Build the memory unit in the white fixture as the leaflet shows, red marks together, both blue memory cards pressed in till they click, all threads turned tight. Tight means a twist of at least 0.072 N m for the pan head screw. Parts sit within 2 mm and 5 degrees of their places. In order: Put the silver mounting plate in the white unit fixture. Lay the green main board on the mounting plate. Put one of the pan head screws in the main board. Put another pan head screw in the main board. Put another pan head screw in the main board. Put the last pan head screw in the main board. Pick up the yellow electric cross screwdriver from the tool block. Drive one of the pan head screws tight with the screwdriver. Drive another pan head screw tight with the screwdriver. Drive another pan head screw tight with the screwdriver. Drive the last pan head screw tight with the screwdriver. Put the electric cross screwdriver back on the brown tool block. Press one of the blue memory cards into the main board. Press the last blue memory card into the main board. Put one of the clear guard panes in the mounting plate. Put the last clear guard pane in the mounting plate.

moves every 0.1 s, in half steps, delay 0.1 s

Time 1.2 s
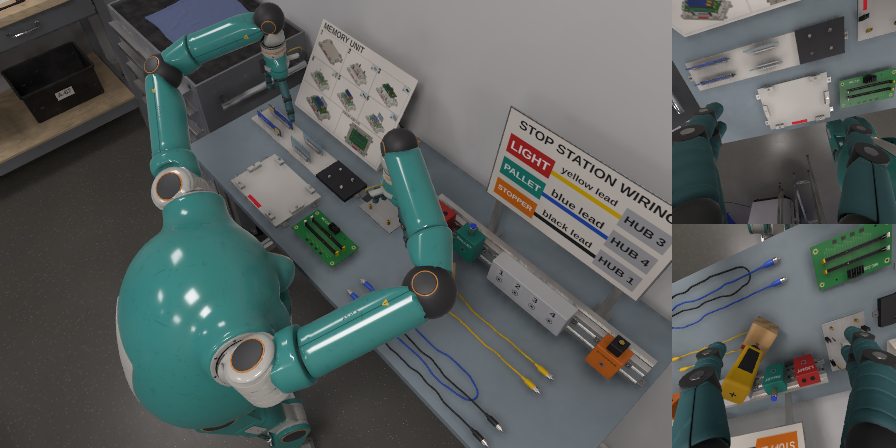C553 R521739434501600499461501592126t500425646i512574647m488574647e528693362 L451727529499600500539500408126t500575645i512426647m488426647e383696520

hold
R497490499e501516504 L496494500
R496470500501500497500e498532511 L489482500501498502500e492482495
R497460499e484534515 L495464498501500497500e489462489
R499474498e479536517 L506458498502502495500e495454487
R503500501499500503500e486544520 L507484502500500500500e499456487
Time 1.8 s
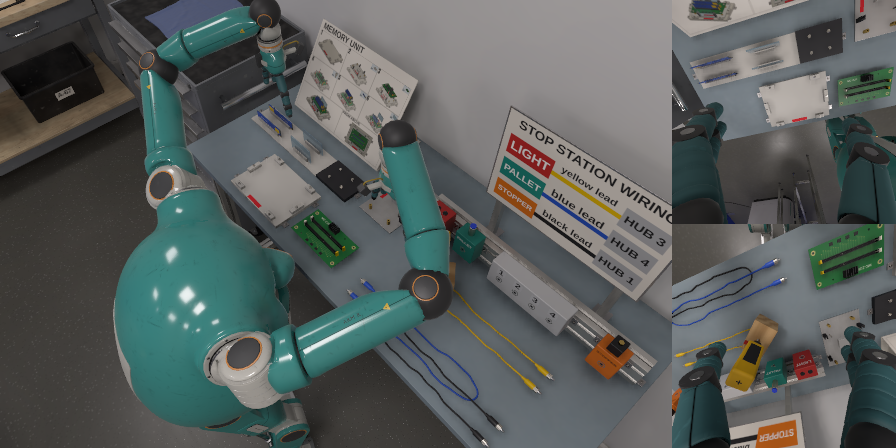C553 R521732434502600500461501592126t500425646i512574647m488574647e528698364 L450721528501600500539500408126t500575645i512426647m488426647e382692519

R505520502e498542516 L504512505e504478494
R505512502e503520507 L503514507500498504500
hold
hold
R497496499500500500500
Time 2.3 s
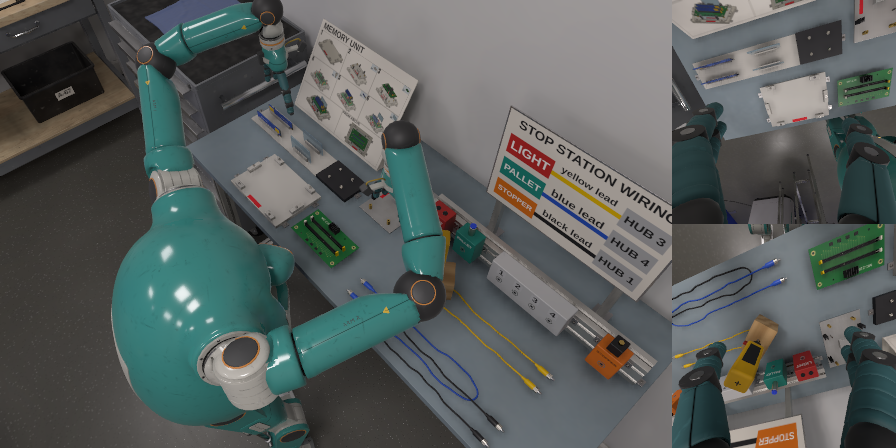C553 R521734435501600500461501592126t500425646i512574647m488574647e526705367 L452721529500600500539500408126t500575645i512426647m488426647e382686517

hold
hold
hold
L500500500
hold
hold
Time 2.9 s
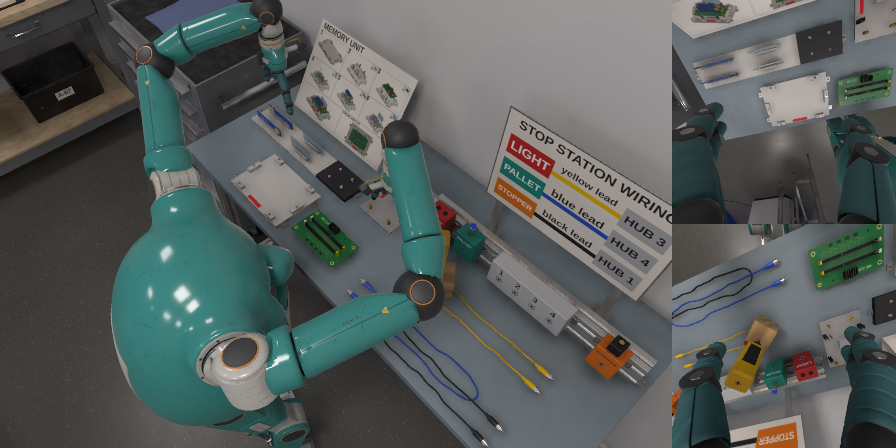C553 R521733435501600500461501592126t500425646i512574647m488574647e526705367 L451721529499600500539500408126t500575645i512426647m488426647e382686517

B501497506
B504490518
R501500497 B508481533
B510474545
B512471552
B512471553
